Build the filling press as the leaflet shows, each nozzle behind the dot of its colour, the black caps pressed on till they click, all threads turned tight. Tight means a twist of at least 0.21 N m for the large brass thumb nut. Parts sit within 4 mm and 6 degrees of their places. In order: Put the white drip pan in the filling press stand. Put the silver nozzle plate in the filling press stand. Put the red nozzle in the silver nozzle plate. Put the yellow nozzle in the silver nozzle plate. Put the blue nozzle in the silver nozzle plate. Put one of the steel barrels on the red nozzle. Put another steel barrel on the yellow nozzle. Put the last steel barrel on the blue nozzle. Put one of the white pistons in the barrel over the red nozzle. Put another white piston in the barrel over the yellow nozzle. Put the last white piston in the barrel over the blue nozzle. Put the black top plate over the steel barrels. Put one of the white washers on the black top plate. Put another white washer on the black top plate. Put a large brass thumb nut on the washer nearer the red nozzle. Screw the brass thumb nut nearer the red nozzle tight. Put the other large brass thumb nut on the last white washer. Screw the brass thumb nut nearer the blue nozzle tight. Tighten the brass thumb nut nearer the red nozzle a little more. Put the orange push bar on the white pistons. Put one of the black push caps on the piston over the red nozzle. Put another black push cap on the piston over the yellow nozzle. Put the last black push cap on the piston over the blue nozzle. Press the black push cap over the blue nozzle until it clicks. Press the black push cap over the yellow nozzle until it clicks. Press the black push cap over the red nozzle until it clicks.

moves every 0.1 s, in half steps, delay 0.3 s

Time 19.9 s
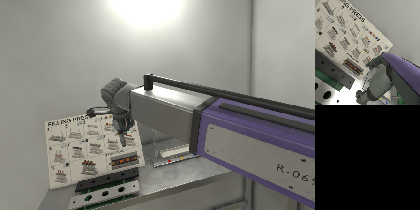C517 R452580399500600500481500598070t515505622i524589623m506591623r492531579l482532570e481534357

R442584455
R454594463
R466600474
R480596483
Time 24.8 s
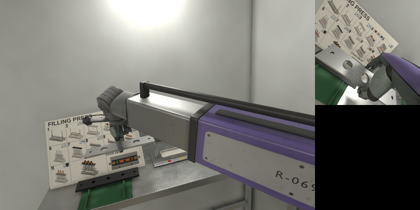C517 R457581403500600500481500598051t515513622i524579623m506579623r492528565l483531557e487534361

R599468571
R600474572
R600476572
R603476572
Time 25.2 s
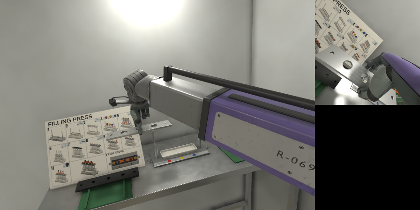C517 R473574415500600500481500598051t515513622i524579623m506579623r492528565l483531557e499529370

R601480571
R597496566
R588512561
R560528541
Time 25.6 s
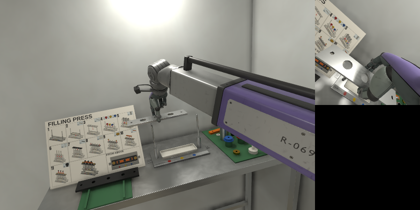C517 R492570429500600500481500598051t515513622i524579623m506579623r492528565l483531557e515526382

R530532519
R511524504
hold
hold
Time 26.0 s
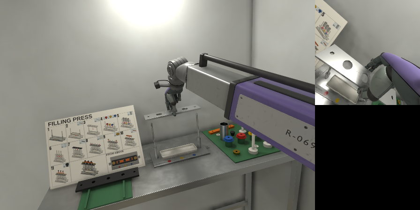C517 R509573441500600500481500598051t515513622i524579623m506579623r492528565l483531557e529529392

hold
hold
hold
hold
R502494496
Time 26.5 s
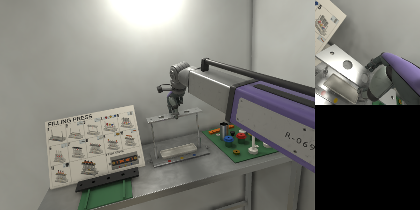C517 R510576441500600500481500598051t515513622i524579623m506579623r492528565l483531557e529530392

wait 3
R504502499
R506508500498500501500
R504512502
R503512500
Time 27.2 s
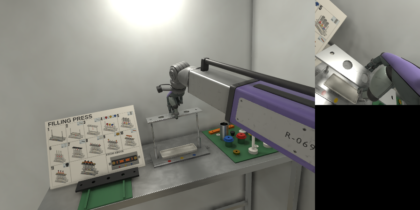C517 R509575441500600500481500598051t515513622i524579623m506579623r492528565l483531557e529530392

R502510499
R503510497
hold
hold
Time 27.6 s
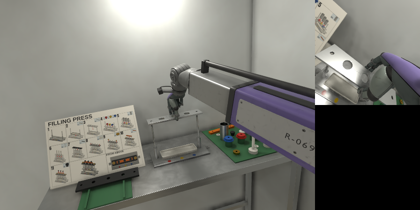C517 R510578442500600499481501598051t515513622i524579623m506579623r492528565l483531557e529532393

hold
R502512499
R502528499
R503546497
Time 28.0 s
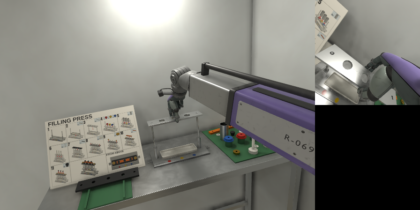C517 R510580442500600499481500598051t515513622i524579623m506579623r492528565l483531557e530534393

R503552497
R503558497
R503556497
R503556497
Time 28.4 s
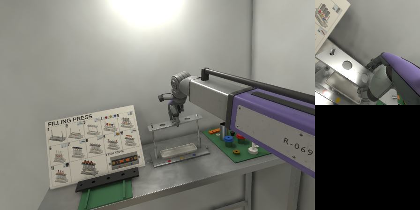C517 R510587442500600499481500598051t515513622i524579623m506579623r492528565l483531557e529538393

R502558499
R502556499
R503554497
R503540497
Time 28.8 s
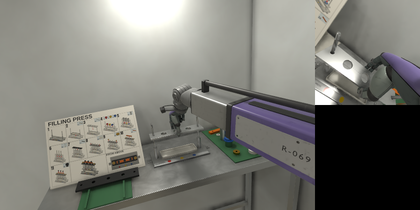C517 R510600442500600499481501598051t515513622i524579623m506579623r492528565l483531557e530551392

R503526497
R502510499
hold
hold
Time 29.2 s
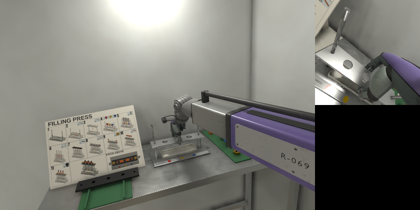C517 R510609441500600499481500598051t515513622i524579623m506579623r492528565l483531557e530559392

hold
R504498499t501512498i500493500m500494499
Rt499500500i500499500m500501500r500501500
Rt500499500i500501500r500500501
R502498499r500499500
Rt500499500i500501500m500501500r500500499
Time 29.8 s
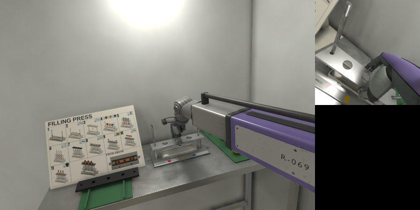C517 R510610442500600500481500598051t515513622i524579623m507580623r492528565l483531557e530559392

Rt500499500i500501500r500500499
Rt500495500i500505500m500505500r500501500
R503494497t500492499i500508500m500508500r499501505l499501504
R503482497t500494500i500508500m500508500r499501505l499500508
R503472497l500499508
R502468499r500501503l500500508
